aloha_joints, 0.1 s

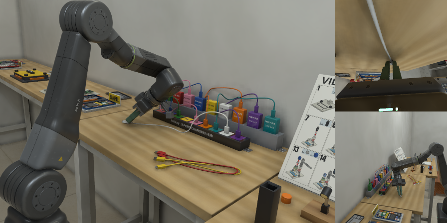R joints -12 32 75 43 87 66, 491 199 23, -31 63 -71, -89 -46 -2, 8. Torso joints 226. Base. Camera -130 -672 385, 65 70 -29, 74 -67 4
[-0.209, 0.553, 1.315, 0.755, 1.526, 1.157, 0.07, 0.226, 0.000, 0.000, 0.000]

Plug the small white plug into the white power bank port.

[-0.212, 0.560, 1.311, 0.751, 1.536, 1.172, 0.08, 0.226, 0.000, 0.000, 0.000]
